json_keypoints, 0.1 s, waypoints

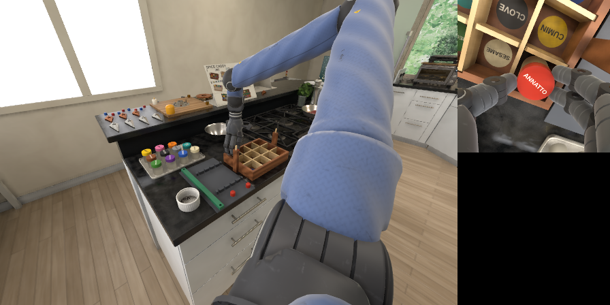R 486 -787 71, -1 1 -100, -3 100 1, 41, tips 0 -32 176, 15 32 178, -15 31 178. Base. Head -59 31. Camera 99 -86 544, 44 -73 -52, -86 -52 0
{"arm": {"points": [487.1, -788.4, 191.1, 487.2, -817.4, 70.8, 485.2, -756.4, 71.6], "thumb": [0.0, -31.9, 176.1], "index": [15.2, 32.0, 178.1], "middle": [-15.2, 31.3, 177.9]}, "base": [0.0, 0.0, 0.000], "head": [-1.027, 0.544]}

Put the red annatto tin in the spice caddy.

{"arm": {"points": [487.1, -789.5, 197.0, 487.1, -821.4, 76.6, 484.9, -754.6, 77.5], "thumb": [0.0, -34.9, 176.1], "index": [15.2, 36.0, 178.1], "middle": [-15.2, 35.3, 177.9]}, "base": [0.2, 0.6, 0.000], "head": [-1.024, 0.545]}
